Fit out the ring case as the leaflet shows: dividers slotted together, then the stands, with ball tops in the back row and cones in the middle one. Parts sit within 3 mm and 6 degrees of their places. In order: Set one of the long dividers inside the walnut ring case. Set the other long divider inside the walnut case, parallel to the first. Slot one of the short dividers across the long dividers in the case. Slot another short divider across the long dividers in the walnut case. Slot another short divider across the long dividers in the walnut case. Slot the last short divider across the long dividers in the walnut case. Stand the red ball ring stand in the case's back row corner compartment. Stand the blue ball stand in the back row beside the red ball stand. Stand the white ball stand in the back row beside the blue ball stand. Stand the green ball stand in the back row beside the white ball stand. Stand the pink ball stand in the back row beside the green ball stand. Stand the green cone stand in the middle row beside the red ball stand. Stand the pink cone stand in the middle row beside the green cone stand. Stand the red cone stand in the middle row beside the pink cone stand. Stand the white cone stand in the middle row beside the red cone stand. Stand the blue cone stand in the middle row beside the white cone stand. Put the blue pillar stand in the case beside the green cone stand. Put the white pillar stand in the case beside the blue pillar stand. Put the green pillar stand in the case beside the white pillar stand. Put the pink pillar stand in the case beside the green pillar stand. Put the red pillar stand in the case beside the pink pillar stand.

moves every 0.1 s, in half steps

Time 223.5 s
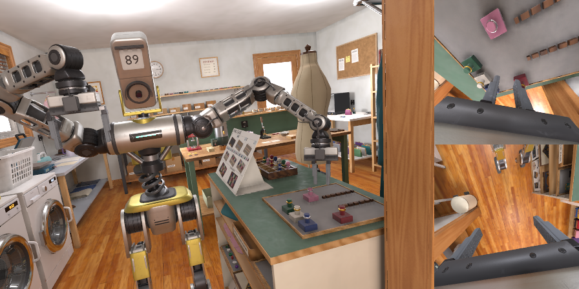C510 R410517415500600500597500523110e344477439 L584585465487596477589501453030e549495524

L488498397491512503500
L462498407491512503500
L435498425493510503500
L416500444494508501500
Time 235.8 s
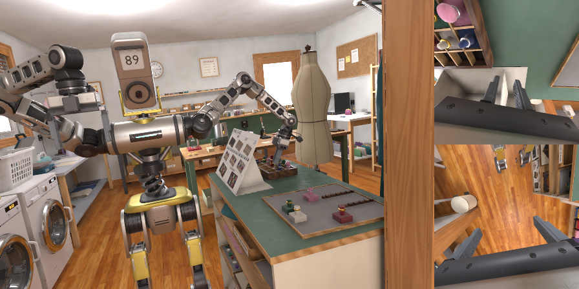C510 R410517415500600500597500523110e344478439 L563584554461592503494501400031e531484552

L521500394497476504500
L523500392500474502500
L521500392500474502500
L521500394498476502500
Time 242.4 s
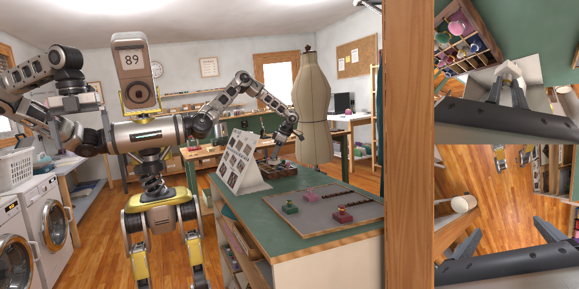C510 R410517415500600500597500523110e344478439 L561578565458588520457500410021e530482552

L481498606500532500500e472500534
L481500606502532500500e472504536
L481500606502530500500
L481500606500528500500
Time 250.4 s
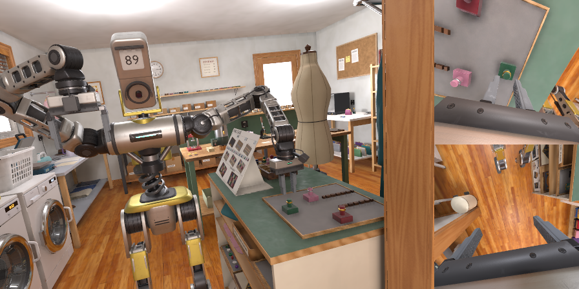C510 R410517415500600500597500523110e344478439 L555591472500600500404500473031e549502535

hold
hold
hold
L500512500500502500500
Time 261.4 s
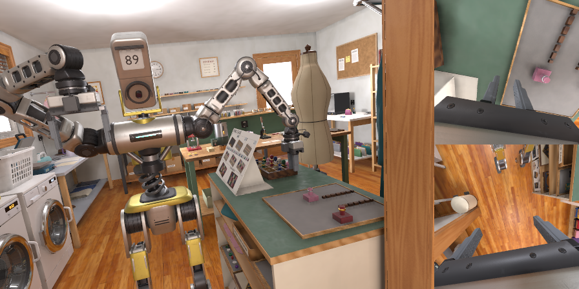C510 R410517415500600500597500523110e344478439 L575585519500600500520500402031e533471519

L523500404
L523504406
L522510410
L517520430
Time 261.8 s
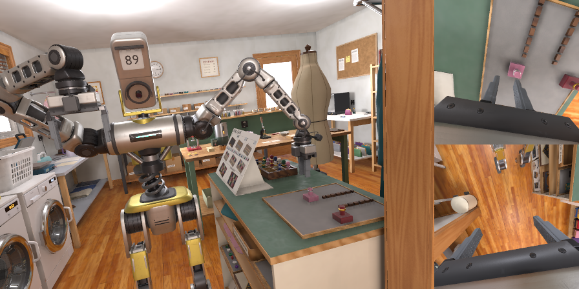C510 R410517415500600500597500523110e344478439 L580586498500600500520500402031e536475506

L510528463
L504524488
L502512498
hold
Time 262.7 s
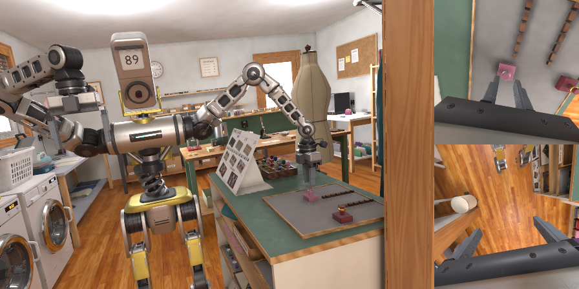C510 R410517415500600500597500523110e344478439 L581593493500600500520500402031e539479503

L502538502
L502544502
L500536500
L500522500
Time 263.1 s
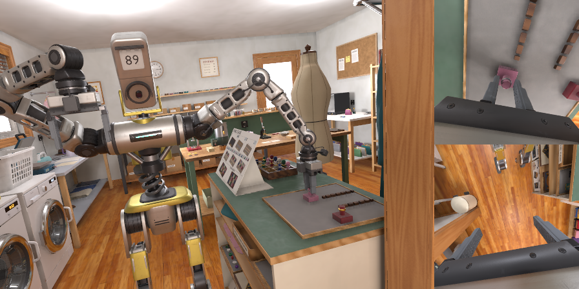C510 R410517415500600500597500523110e344478439 L582601493500600500520500402031e543485503

hold
L500502500
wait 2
L500500500500500500470
hold
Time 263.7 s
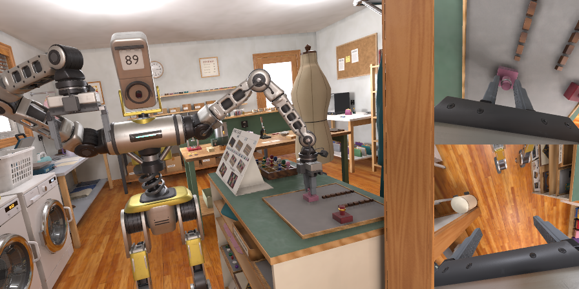C510 R410517415500600500597500523110e344478439 L582601493500600500520500402021e543486503

hold
hold
L500490500
L500470500
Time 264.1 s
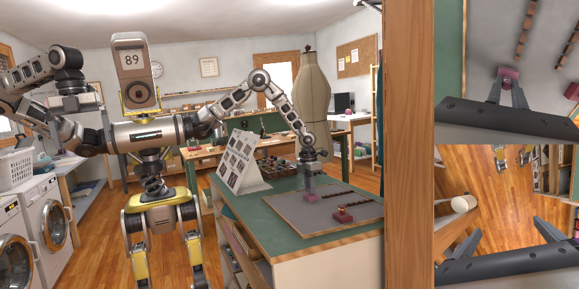C510 R410517415500600500597500523110e344478439 L582601493500600500520500402021e543485503

L498444502
L497418508
L493416529
L484432560
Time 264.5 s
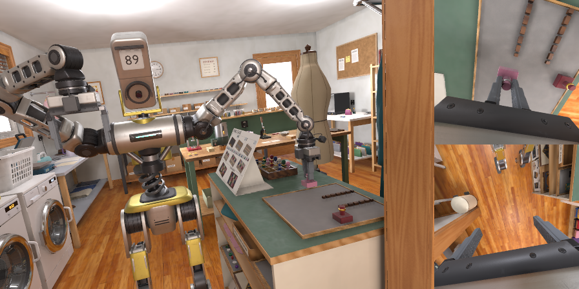C510 R410517415500600500597500523110e344478439 L581585496500600500520500402021e536475506

L478456586e467460543
L476480597
L476494601
L476500601502498500500
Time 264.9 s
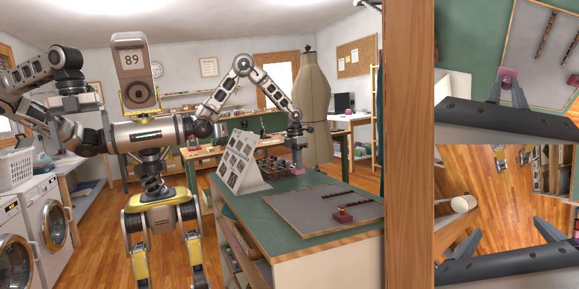C510 R410517415500600500597500523110e344478439 L576579516500600499520499402021e530468518

L475500603
L475500603
L476500601500498500500
L476500601
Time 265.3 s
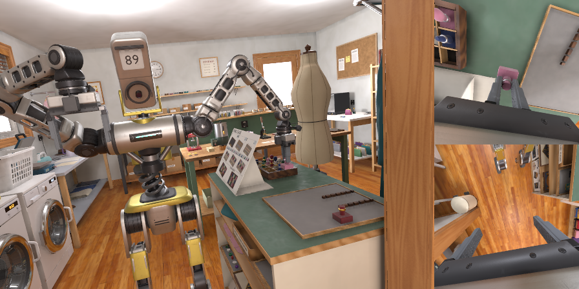C510 R410517415500600500597500523110e344478439 L571579539500600499521499402021e526467531

L475500603
L473500603502498500500
L476498601
L476498601
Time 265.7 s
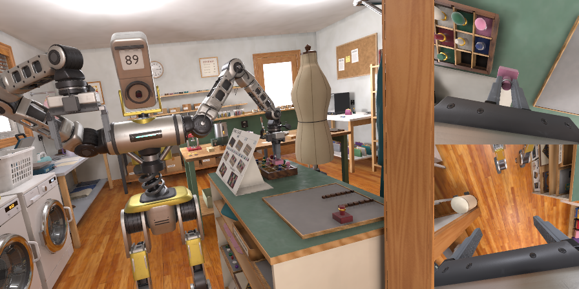C510 R410517415500600500597500523110e344478439 L565579562500600499522499403021e522469544

L475502603
L473506603500498500500e492520539
L477520594e510528528
L481544578e515540535
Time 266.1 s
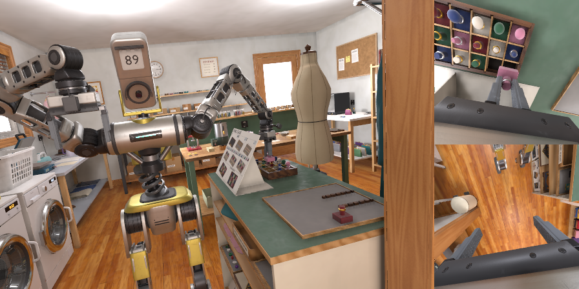C510 R410517415500600500597500523110e344478439 L560581584500600499523499403021e520474554

L487554555
L494550525
L499534506
hold
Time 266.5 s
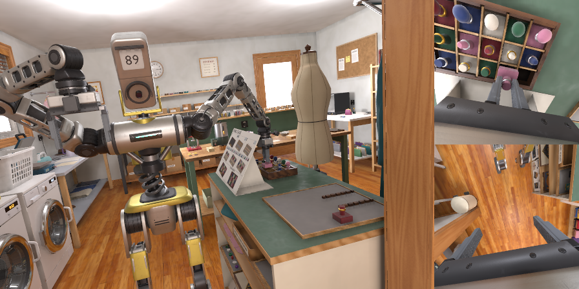C510 R410517415500600500597500523110e344478439 L558591592500600499523499403021e523482560

hold
L500500498
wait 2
L500502500
L500508502
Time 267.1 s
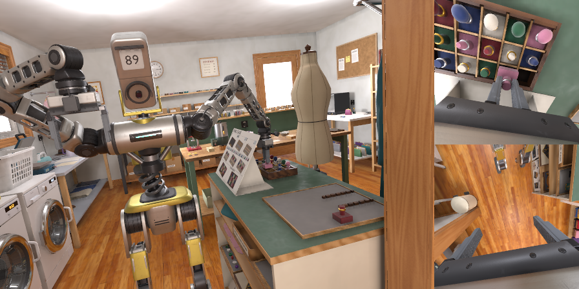C510 R410517415500600500597500523110e344478439 L558592592500600499523500403021e523482560

L500510502
L500510500
L500510500
L500510500
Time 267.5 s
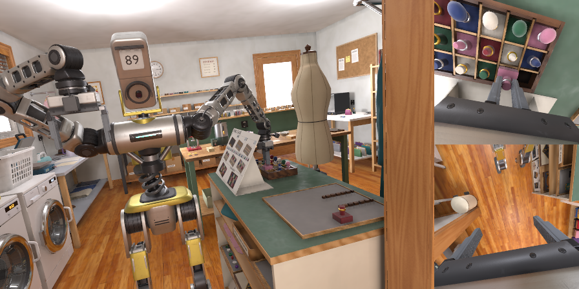C510 R410517415500600500597500523110e344478439 L558594592500600499523499403021e524484561

L500510500
L500510500
L500512500
L500512500
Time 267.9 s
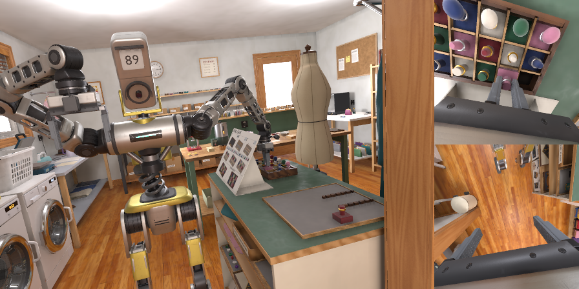C510 R410517415500600500597500523110e344478439 L558597592500600499523499403021e524485562

L500510500
L500510500
L500510500
L500510500
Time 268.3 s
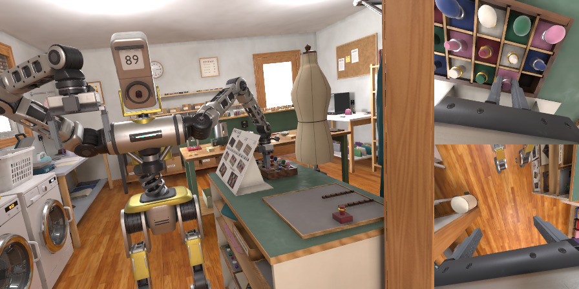C510 R410517415500600500597500523110e344478439 L558599592500600499523500403021e525487562

L500508500
L500508500
hold
L500502500
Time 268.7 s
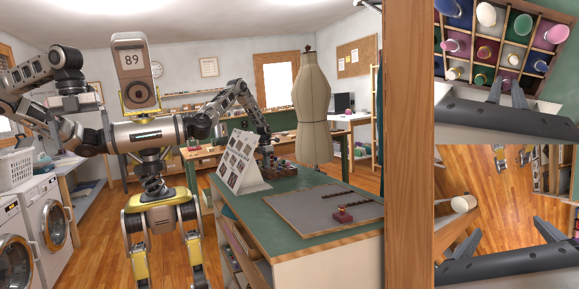C510 R410517415500600500597500523110e344478439 L558600592500600500523500403021e526488563

hold
hold
L500502500500500500510
hold
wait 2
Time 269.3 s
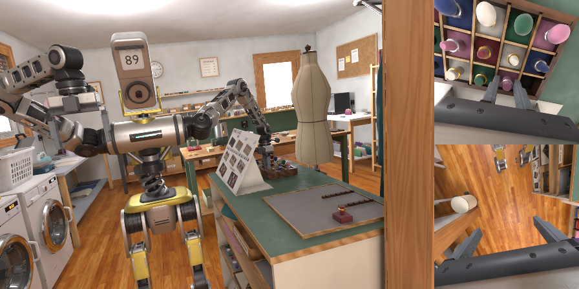C510 R410517415500600500597500523110e344478439 L558601592500600500523500403031e526488563

L500490500
L500470500
L502446490500498500500
L508430473
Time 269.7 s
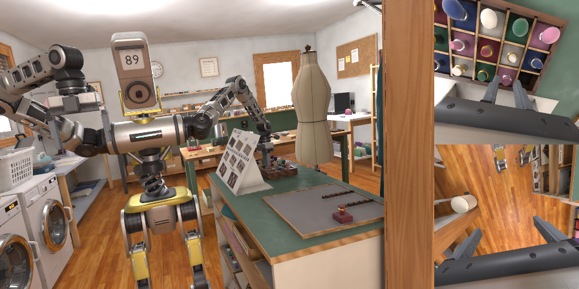C510 R410517415500600500597500523110e344478439 L558594591500600500524500403031e524483560

L516438448500492502500
L523464423499486506500
L527486405497478508500
L530498400494472509500
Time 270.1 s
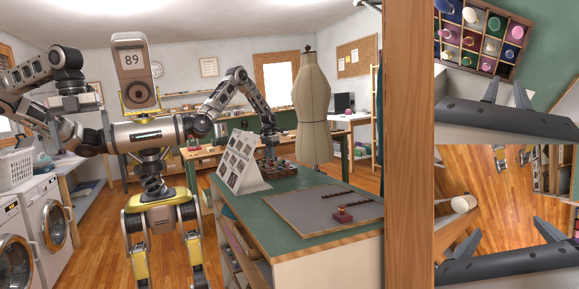C510 R410517415500600500597500523110e344478439 L563585575497600499534500406031e527475548

L530500400494468509500
L530500400494466509500
L530500400492466509500
L530500400492466509500
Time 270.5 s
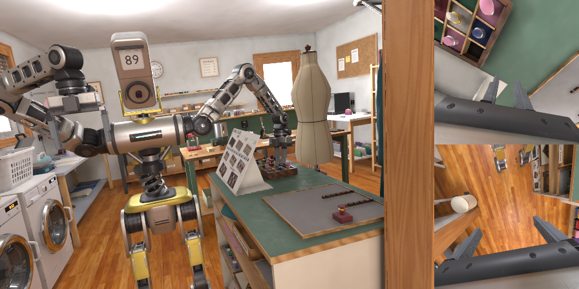C510 R410517415500600500597500523110e344478439 L569585553490599494557500418031e533475534

L530500400492466509500
L530500400493468507500
L530498400491468507500
L532498400491466507500
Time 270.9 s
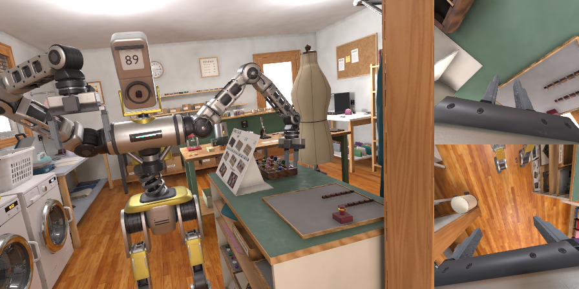C510 R410517415500600500597500523110e344478439 L576585530487598485576500435031e537477525

L532500400491466507500
L533500398489466504500
L533498398489466504500
L532498400489466504500
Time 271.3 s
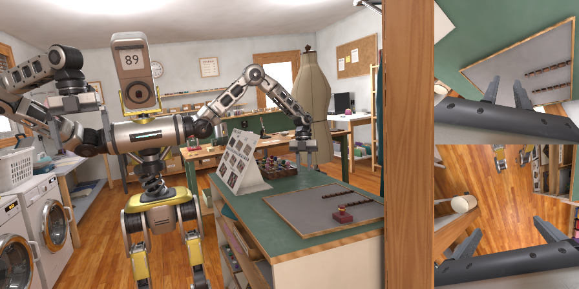C510 R410517415500600500597500523110e344478439 L583585508488596475590500457031e540479517

L532500400489466502500
L535500398489466502500
L535498398488466502500
L534498400488466502500e508516463
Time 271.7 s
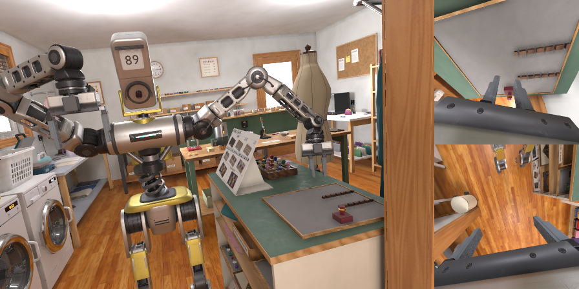C510 R410517415500600500597500523110e344478439 L590585485493593465598500482031e542483511

L534498400488466500500
L534498400490466498500
L530496400490468498500
L524496399490472498500
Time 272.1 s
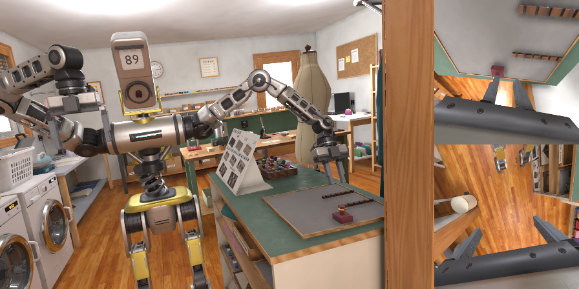C510 R410517415500600500597500523110e344478439 L597584462503590457600500507031e543487501

L500500409492478499500
L465506430494486499500
L454514456496492497500
L470526483
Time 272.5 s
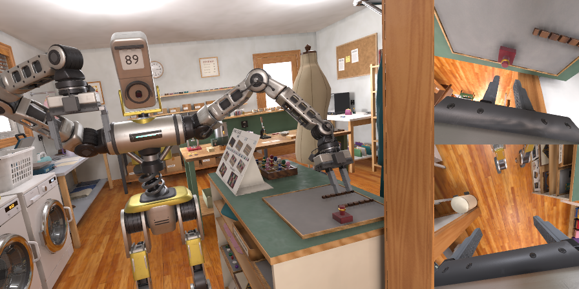C510 R410517415500600500597500523110e344478439 L592586447509588454598500520031e541486494

L488528496
hold
hold
hold
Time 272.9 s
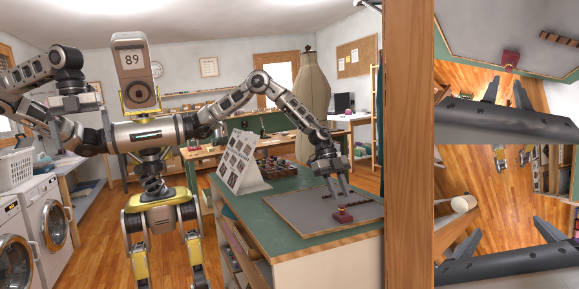C510 R410517415500600500597500523110e344478439 L591589446510588454598500520031e542488494

L500500502
hold
hold
hold
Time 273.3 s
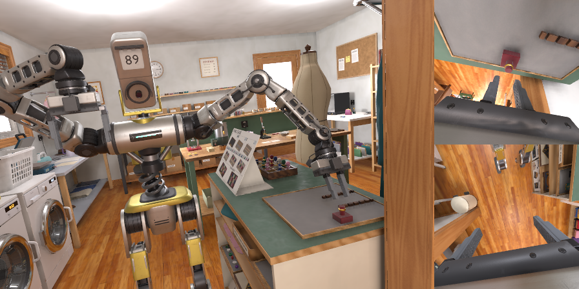C510 R410517415500600500597500523110e344478439 L591589446510588454598500520031e542488495

L502514500
L504528501
L504540501
L502544500
